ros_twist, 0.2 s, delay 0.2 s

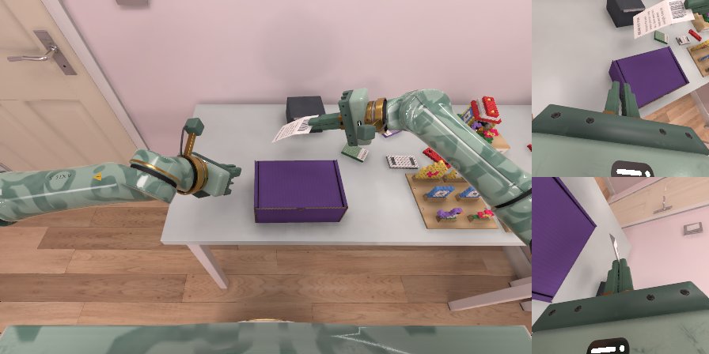R 545 -115 217, 36 81 -47, 26 39 88, 0. L 442 74 170, 57 -45 -69, -54 -83 10, 6. Base. Head 0 55. Camera 117 0 610, 57 0 -82, 0 -100 0

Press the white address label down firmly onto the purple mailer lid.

right_twist: {linear: {x: -0.139, y: 0.015, z: -0.061}, angular: {x: 0.17, y: -0.18, z: 0.80}}
right_gripper: {position: 0.000}
left_twist: {linear: {x: 0.038, y: -0.070, z: 0.004}, angular: {x: 0.11, y: 0.74, z: -0.58}}
left_gripper: {position: 0.000}
cmd_vel: {linear: {x: 0.000, y: 0.000}, angular: {z: 0.00}}
head: {pan: 0.00, tilt: 0.00}
